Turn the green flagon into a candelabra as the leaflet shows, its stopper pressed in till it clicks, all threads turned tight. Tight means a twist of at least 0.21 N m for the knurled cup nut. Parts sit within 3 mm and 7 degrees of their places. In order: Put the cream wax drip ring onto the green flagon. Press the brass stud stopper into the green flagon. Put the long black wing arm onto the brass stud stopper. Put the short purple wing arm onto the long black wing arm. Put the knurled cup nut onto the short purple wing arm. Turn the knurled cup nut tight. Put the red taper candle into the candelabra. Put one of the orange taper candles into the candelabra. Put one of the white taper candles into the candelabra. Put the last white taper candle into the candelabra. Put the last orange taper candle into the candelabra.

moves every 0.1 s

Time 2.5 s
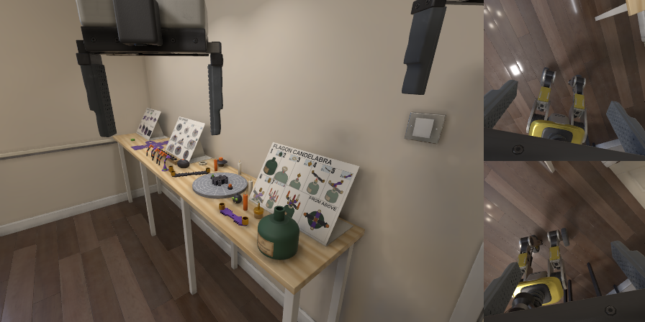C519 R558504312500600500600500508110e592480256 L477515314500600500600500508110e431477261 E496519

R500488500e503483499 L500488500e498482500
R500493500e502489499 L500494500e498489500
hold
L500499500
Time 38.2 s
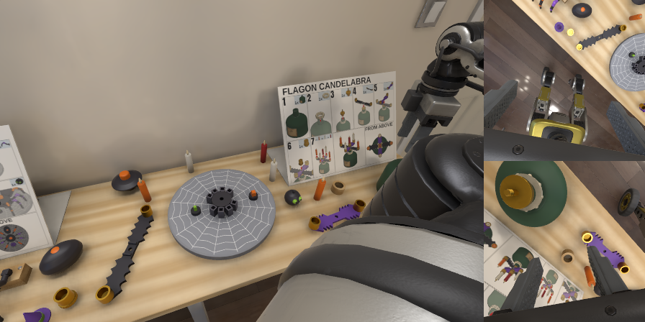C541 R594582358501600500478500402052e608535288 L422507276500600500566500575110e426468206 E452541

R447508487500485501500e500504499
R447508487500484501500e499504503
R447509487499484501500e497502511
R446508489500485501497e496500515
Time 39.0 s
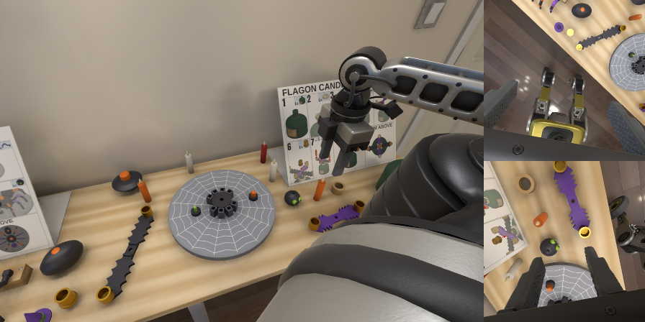C541 R548590347500600500525500403046e604536299 L422508276500600500566500575110e426469206 E452541

R448508487500485501500
R448508488500485500500e478499539
R448507488499485500500
R447507488500484501500
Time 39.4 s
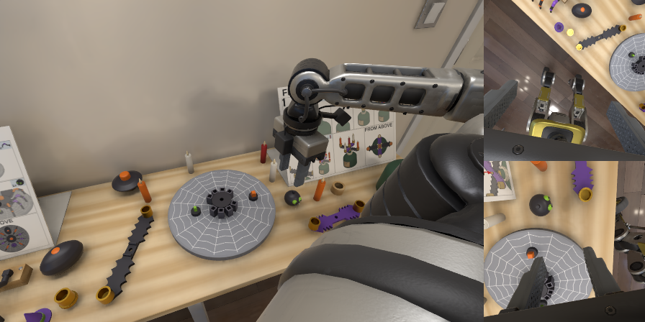C541 R525593341500600500547500412046e595535316 L422508276500600500566500575110e426469206 E452541

R447508487500484501500
R448508487500485500500
R448507488500485500500
R448507488500484501500
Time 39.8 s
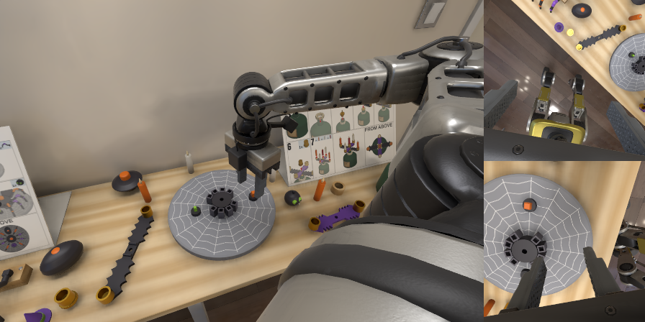C541 R501597335501600500567500426046e576532334 L422508276500600500566500575110e426469206 E452541

R448507487500484501500
R447508487500485501500e444498524
R447508488500485500500e442498518
R448507488500484500500e442500512
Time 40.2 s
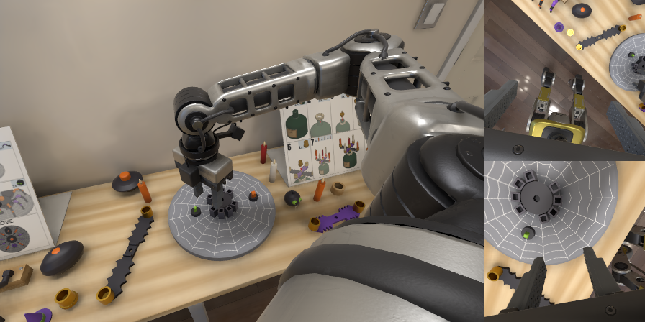C541 R478600330501600500582499443046e550532344 L422508276500600500566500575110e426469206 E452541

R448508487500484501500e444502506
R448507487500485501500e445502502
R448507488500485501500
R448508488500485501500
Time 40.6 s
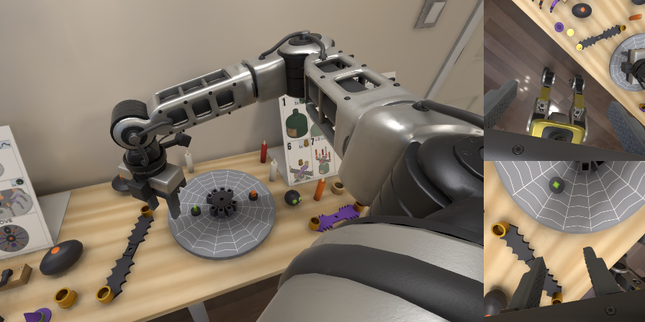C541 R455603324500600500593500464046e526533345 L422508276500600500566500575110e426469206 E452541

R448511488500484500500
R450515488500484500500
R457524490500486501500
R467533493500488501500
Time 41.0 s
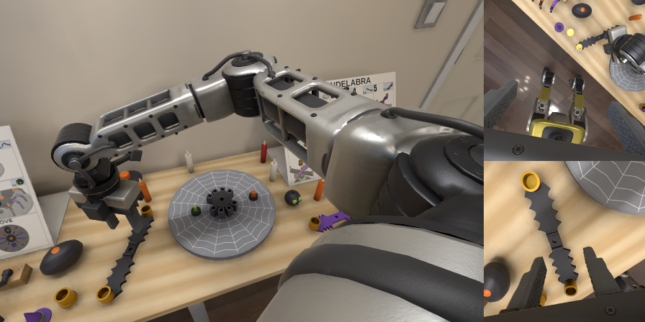C541 R435612319501600499599499486046e504538339 L422508276500600500566500575110e426469206 E452541

R482536497501492501500
R493532499
R499519501
R501506501
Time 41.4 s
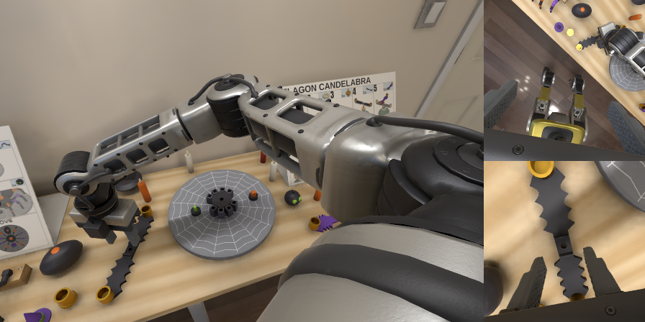C541 R432623318500600500600500491046e498545335 L422508276500600500566500575110e426469206 E452541

hold
hold
R500513501
R499525501500500500487
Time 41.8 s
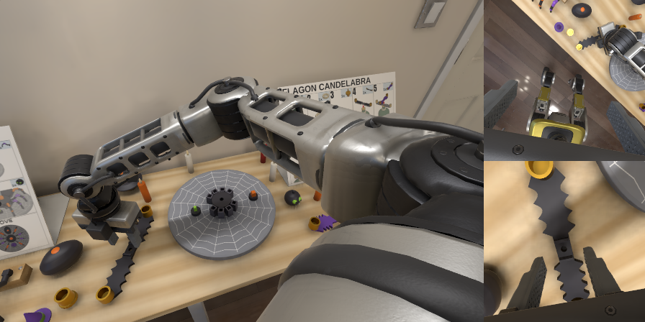C541 R432627318500600500600500491046e498546335 L422508276500600500566500575110e426469206 E452541

R499528500
R500522500
R501513500
hold
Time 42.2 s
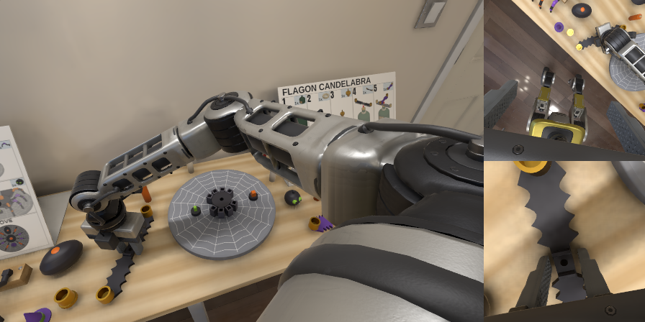C541 R432634318500600500600500491033e497551332 L422508276500600500566500575110e426469206 E452541

hold
R500500500500500500482
hold
hold
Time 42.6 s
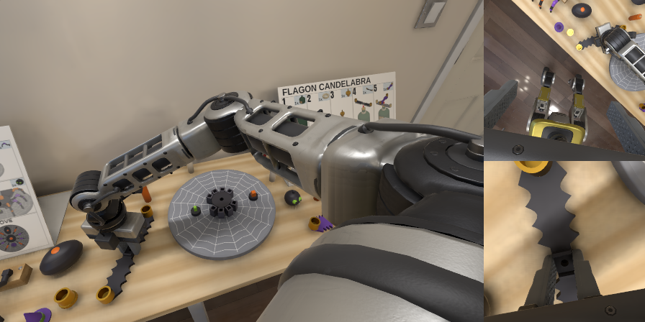C541 R432634318500600500600500491022e497551332 L422508276500600500566500575110e426469206 E452541

hold
hold
R500500500500500500492
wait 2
R500482500
R500464500
R502451501
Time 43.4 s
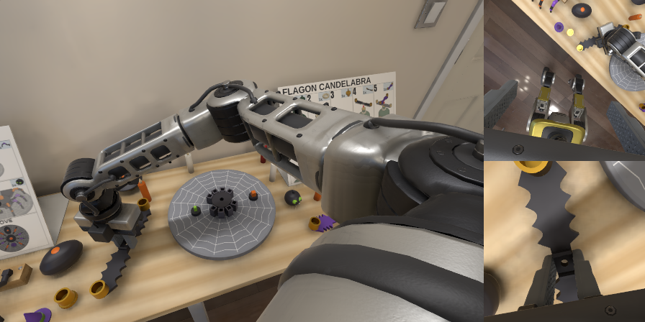C541 R432624318500600500600500491022e498547334 L422508276500600500566500575110e426469206 E452541

R507448501
R518452505499503500500e520471514
R532461508499506500500
R544473510500508500500
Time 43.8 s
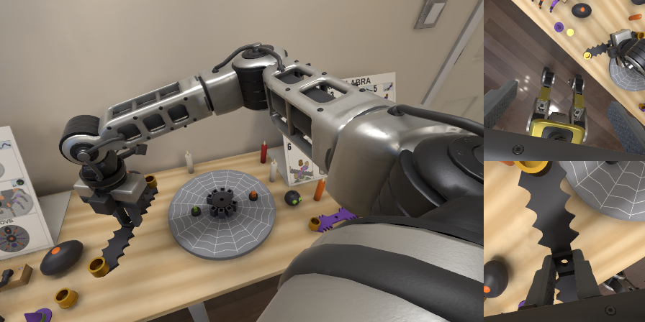C541 R442605321499600500599501485022e508536341 L422508276500600500566500575110e426469206 E452541

R550483512500509499500
R552488513500509499500
R553490513500509499500
R554491513499509499500
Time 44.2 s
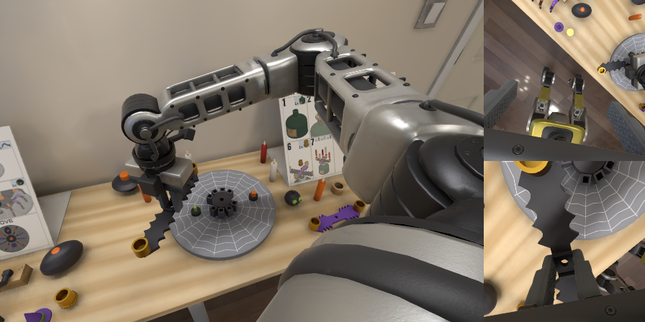C541 R465600326500600500596500472022e530532346 L422508276500600500566500575110e426469206 E452541

R554491513499509500500
R553491513500509500500
R553491512500509499500
R553491513500509499500
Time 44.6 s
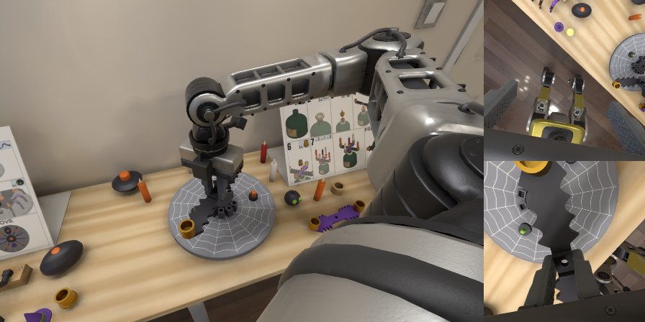C541 R488596332500600500591500459022e556531343 L422508276500600500566500575110e426469206 E452541

R553491513500509500500
R554491513500509499500
R553491512500509499500
R552491513500509499500
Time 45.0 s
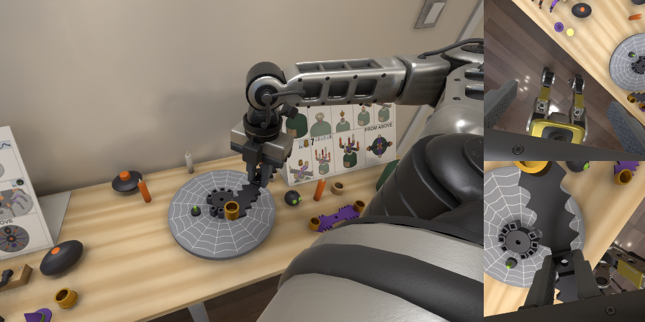C541 R511592338500600500585501447022e581532331 L422508276500600500566500575110e426469206 E452541

R553491513499509500500e541508459
R553491513500509500500e537509458
R553491513500509499500e531509459
R553491513500509499500e524509461
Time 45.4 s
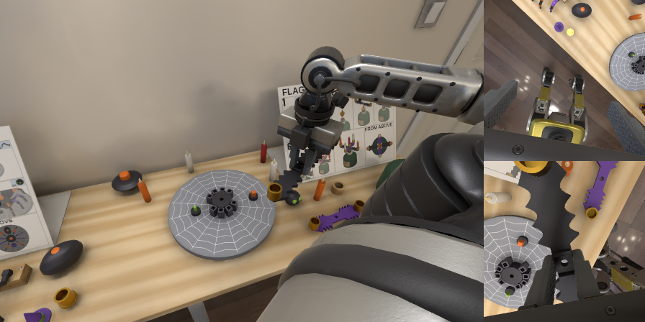C541 R535588344500600500577500436022e597536312 L422508276500600500566500575110e426469206 E452541

R552491513500509500500
R553491513500509499500
R553491513500509499500
R552491513500509499500e509505475
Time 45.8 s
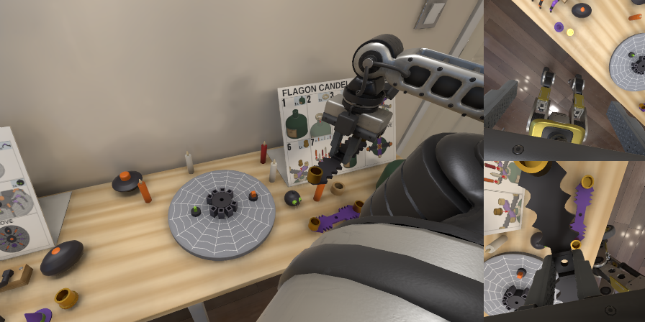C541 R558584349499600500567500426022e605538297 L422508276500600500566500575110e426469206 E452541

R552491512500509499500e507498479
R553492513500509500500e506490482
R553492513500509500500
R553494514501509499500
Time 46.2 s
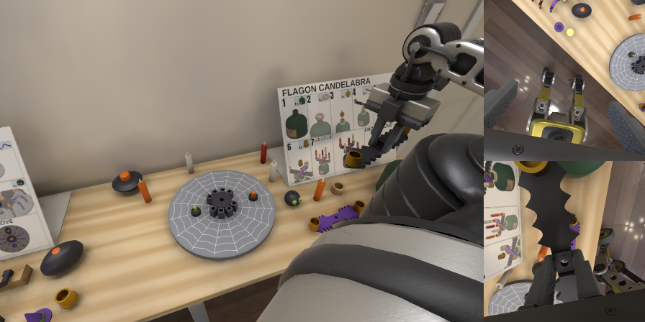C541 R581581355499600499557500418022e608536289 L422508276500600500566500575110e426469206 E452541

R553496514501509499500
R553497513500509499500e500498501
R553498513500509499500e499499504
R552500514500508499500e498497508
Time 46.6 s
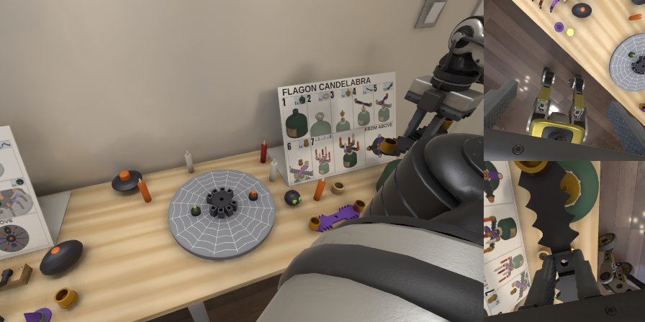C541 R605580361499600500545500411022e608535289 L422508276500600500566500575110e426469206 E452541

R550503513500508499500e497497513
R541507511500507499500e496500513 Le500499500
R529510508501506499500
R514508505
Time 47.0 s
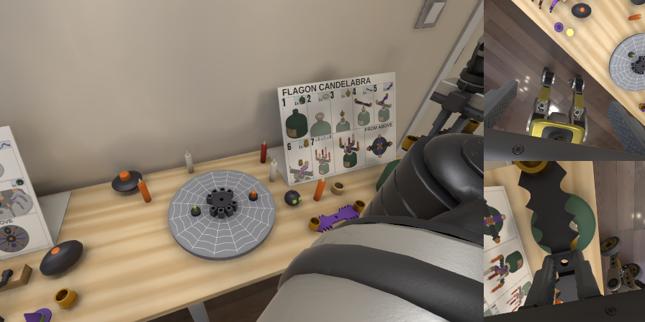C541 R621583364500600500536500407022e606534294 L423508276500600500566500575110e426469206 E452541

R504503503
hold
hold
R499504500497500501500
